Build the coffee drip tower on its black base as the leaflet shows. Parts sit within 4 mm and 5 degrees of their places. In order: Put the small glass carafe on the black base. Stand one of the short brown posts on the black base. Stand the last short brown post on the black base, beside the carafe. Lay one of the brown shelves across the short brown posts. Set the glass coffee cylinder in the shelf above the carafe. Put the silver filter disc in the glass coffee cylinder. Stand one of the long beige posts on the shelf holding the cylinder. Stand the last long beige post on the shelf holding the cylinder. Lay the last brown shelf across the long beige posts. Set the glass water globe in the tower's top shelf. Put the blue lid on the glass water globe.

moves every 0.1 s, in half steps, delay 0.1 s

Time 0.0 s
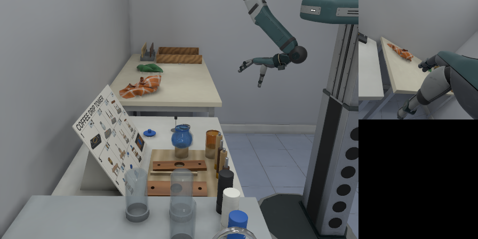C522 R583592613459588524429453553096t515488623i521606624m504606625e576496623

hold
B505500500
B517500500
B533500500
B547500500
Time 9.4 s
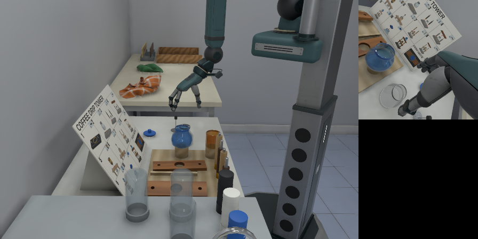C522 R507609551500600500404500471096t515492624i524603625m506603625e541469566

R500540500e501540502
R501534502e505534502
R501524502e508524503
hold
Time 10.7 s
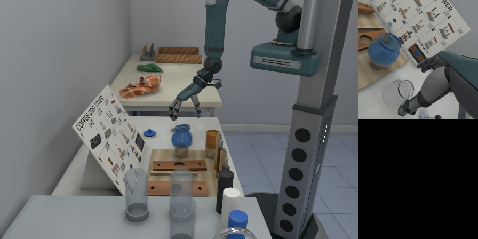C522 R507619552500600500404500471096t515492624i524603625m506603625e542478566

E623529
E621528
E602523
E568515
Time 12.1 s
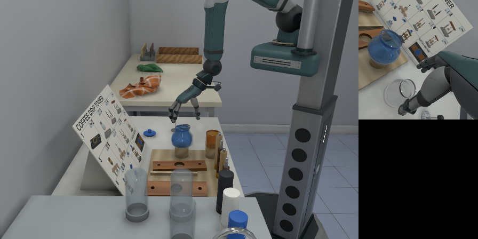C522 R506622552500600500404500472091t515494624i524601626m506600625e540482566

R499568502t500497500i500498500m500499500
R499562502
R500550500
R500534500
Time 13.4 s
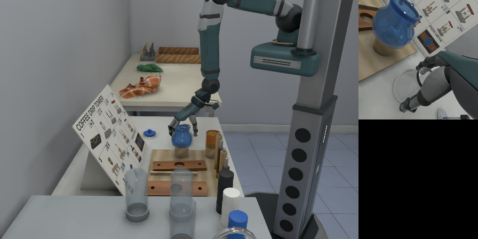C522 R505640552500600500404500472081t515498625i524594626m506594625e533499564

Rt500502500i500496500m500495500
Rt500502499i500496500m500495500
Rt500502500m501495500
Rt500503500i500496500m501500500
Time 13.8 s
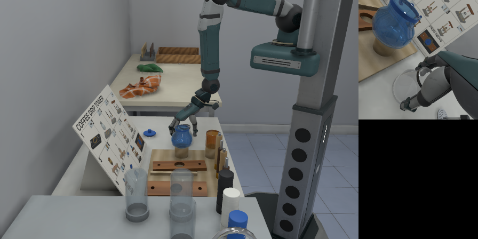C522 R505640552500600500404500472073t516501625i524589626m506588625e533499564

Rt500499500i500496500
Rm500502500
Rt500504500i500499500m500497500
Rt500514501i500496500m499492499
Rt501523500i499492500m499488499
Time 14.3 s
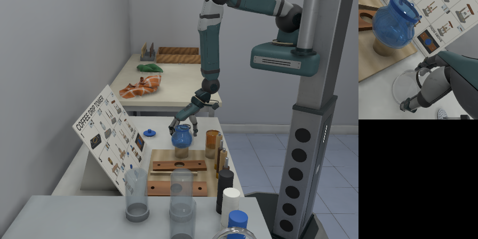C522 R505640552500600500404500472073t515499624i524586626m507588625e533499564

Rt501524500i499490500
Rt501523499i499489499m500488498
hold
hold
R495482503500502500500
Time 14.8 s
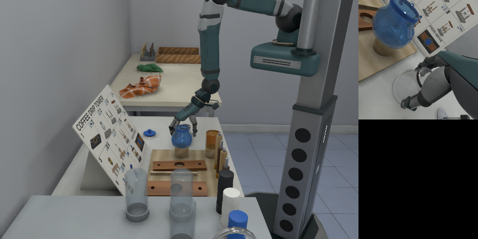C522 R505640552500600500404500472068t516503625i524586625m506586625e533499564

R486466506
R457458516500506500500
R429460526500510500500
R408468535500514500500
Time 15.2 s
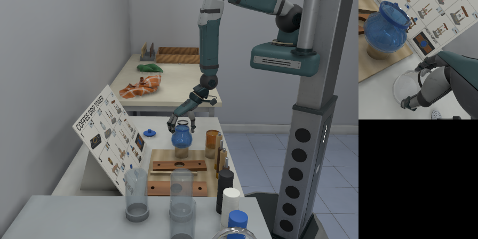C522 R502635554500600500403500474067t516503625i524585625m506586625e534494566

R398474540500514500500
R393478541500514500500t499523498i499490500m500486498
R393480543500512500500t499521498i499489500m500485498
R395484543499510502500
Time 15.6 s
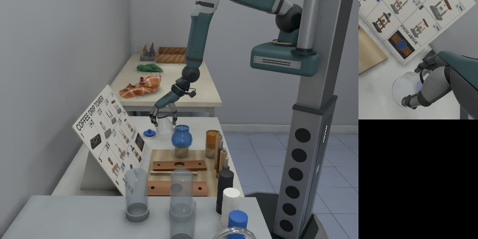C522 R481629561501600500401501484061t516507625i524583625m506585625e534492574

R395484543501510502500t500522498i499490499
R395486543499510502500
R393486543499510502500
R395486543500508500500
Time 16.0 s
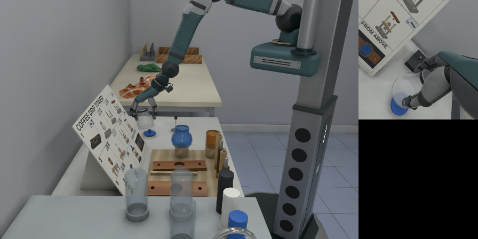C522 R459626570500600500400500492061t515506625i524581626m506583626e531497580

R395486543500508500500
R395490541501506502500
R400496539501506502500
R421506532499506502500
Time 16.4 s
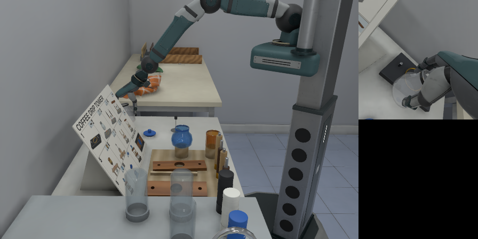C522 R437624578501600500400501497061t515506625i524581625m506583626e528509584

R445512523
R471510512
hold
hold
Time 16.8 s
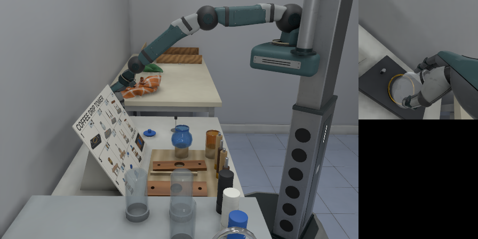C522 R425625583501600500400501500061t515506625i524581625m506583626e527525587

hold
R500502500502498507500
R499504498503494511500
R499508496506492514500
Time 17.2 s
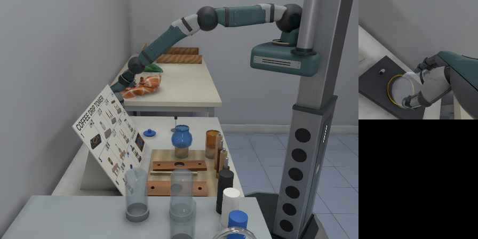C522 R424626583499600500400499499061t515506625i524581625m506583626e527524587

R499510496507490517500
R499512496509490519500
R499510496507490519500
R499508496506494514500
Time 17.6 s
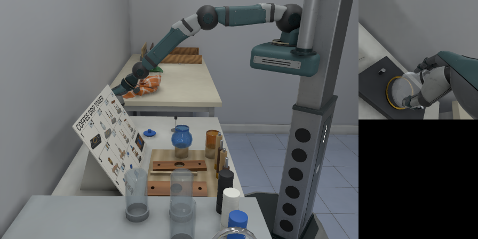C522 R423628582487599505401487493061t515506625i524581625m506583626e527524586

R501504496503496509500
R501502498503498505500
hold
hold
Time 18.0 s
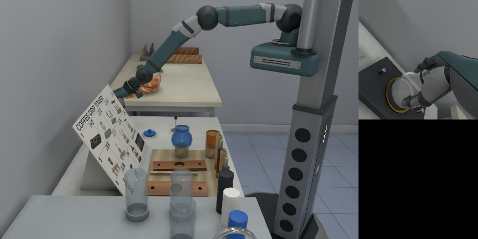C522 R423629582479597507403480489061t515506625i524581625m506583626e527524586

hold
R501506498
R501514498500500500500
R502518499
R502514501
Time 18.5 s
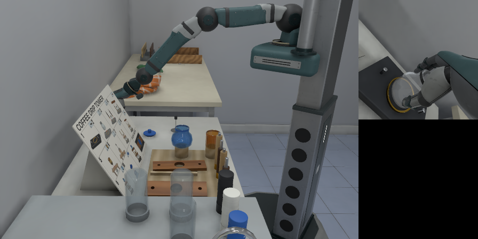C522 R423631581479597507403480488061t515506625i524581625m506583626e527526585

R500508500
R500502500
hold
hold
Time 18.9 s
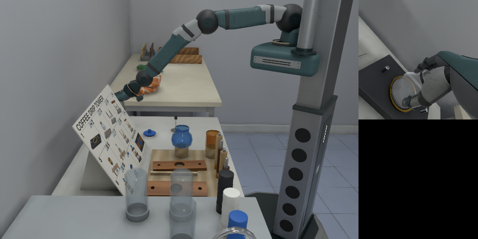C522 R423633581479597507403480488061t515507625i524581625m506583626e527528585

Rt500517499i499493500m501490498
Rt500506500i500498500m500496500
Rt500499500i500501500m500501500
Rt500497500i500503500m500503500
Rt500495500i500505500m500505500
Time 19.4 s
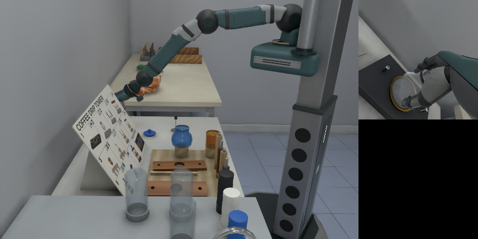C522 R423633581479597507403480488063t514506625i524582626m506585626e527527585

Rt501486499i500515499m500515499
Rt501490499i500515499m500513499
Rt501495500i500510500m500508500
Rt500501500m500501500
